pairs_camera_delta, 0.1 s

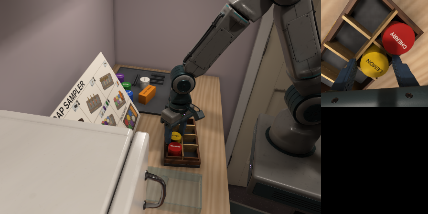R 50 99 918, -7 81 58, -72 36 -59, 57. Camera 1521, 7 -81 -58

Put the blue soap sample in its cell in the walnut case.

position x=+1 y=-20 z=-4 rotation rx=-0.2 ry=+0.0 rz=+0.0
